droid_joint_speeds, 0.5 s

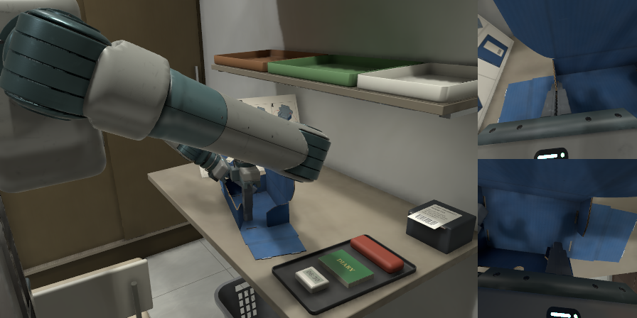R joints 63 0 -93 81 64 -84 99, 519 121 24, -1 0 -100, -27 -96 0, 0. L joints 52 56 -95 108 -1 -40 83, 628 284 20, 72 -20 -67, -27 -96 0, 2. Torso joints 908. Base. Camera 41 -753 581, 43 83 -35, 88 -48 -5

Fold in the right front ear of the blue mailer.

[-0.01, -0.01, 0.00, 0.01, -0.01, -0.01, 0.02, 1.00, 0.00, 0.00, 0.00, 0.00, 0.00, 0.00, 0.00, 1.00, 0.000, 0.000, 0.000, 0.000]
